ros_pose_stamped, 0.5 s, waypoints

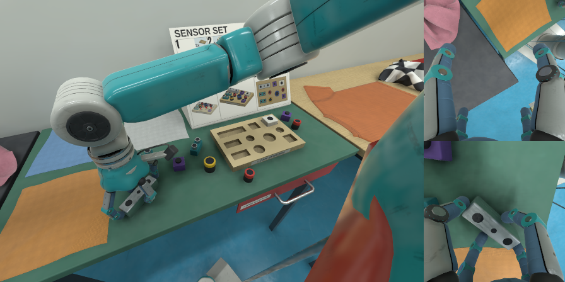R 377 -54 805, 2 1 -100, -36 93 0, 90, tips 0 -53 123, 22 0 123, 0 51 123, -24 0 124. L 459 234 1050, 0 -1 -100, -21 -98 1, 126, tips 0 73 123, 73 0 123, 0 -73 123, -73 0 123. Base. Head -42 44. Camera 137 -55 1137, 53 -48 -70, -67 -74 0
right_pose: {position: {x: 0.3770, y: -0.0545, z: 0.8049}, orientation: {x: -0.184, y: 0.983, z: 0.004, w: 0.010}}
right_gripper: {position: 0.0900}
right_thumb: {thumb_x: 0.0000, thumb_y: -0.0529, thumb_z: 0.1229}
right_index: {index_x: 0.0224, index_y: 0.0000, index_z: 0.1231}
right_middle: {middle_x: 0.0000, middle_y: 0.0506, middle_z: 0.1231}
right_ring: {ring_x: -0.0237, ring_y: 0.0000, ring_z: 0.1235}
left_pose: {position: {x: 0.4588, y: 0.2336, z: 1.0504}, orientation: {x: 0.995, y: -0.105, z: 0.002, w: 0.003}}
left_gripper: {position: 0.1261}
left_thumb: {thumb_x: 0.0000, thumb_y: 0.0727, thumb_z: 0.1231}
left_index: {index_x: 0.0728, index_y: 0.0000, index_z: 0.1231}
left_middle: {middle_x: 0.0000, middle_y: -0.0728, middle_z: 0.1231}
left_ring: {ring_x: -0.0728, ring_y: 0.0000, ring_z: 0.1231}
base: {forward: 0.0000, left: 0.0000, turn_left: 0.000}
head: {pan: -0.734, tilt: 0.768}

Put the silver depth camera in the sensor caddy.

right_gripper: {position: 0.0711}
right_thumb: {thumb_x: 0.0000, thumb_y: -0.0419, thumb_z: 0.1229}
right_index: {index_x: 0.0071, index_y: 0.0000, index_z: 0.1179}
right_middle: {middle_x: 0.0000, middle_y: 0.0376, middle_z: 0.1221}
right_ring: {ring_x: -0.0074, ring_y: 0.0000, ring_z: 0.1178}
left_pose: {position: {x: 0.4586, y: 0.2335, z: 1.0505}, orientation: {x: 0.995, y: -0.105, z: 0.002, w: 0.003}}
base: {forward: -0.0002, left: 0.0000, turn_left: 0.000}
head: {pan: -0.732, tilt: 0.768}
